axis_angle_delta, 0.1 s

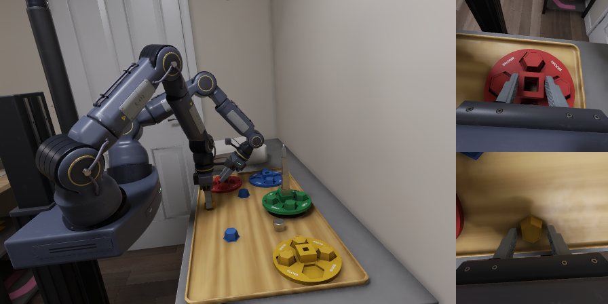R 338 112 834, -1 0 -100, 0 -100 0, 51. L 396 310 844, -71 0 -71, 0 100 0, 45. Base. Camera 406 -795 1289, 2 96 -29, 99 -6 -10

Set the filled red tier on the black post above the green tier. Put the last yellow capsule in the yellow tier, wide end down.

right position: 0.1 0.0 -0.5; rotation: 0.34 -0.94 0.00 0.6
left position: -0.1 -0.1 -0.5
base: 0.0 0.0 0.0
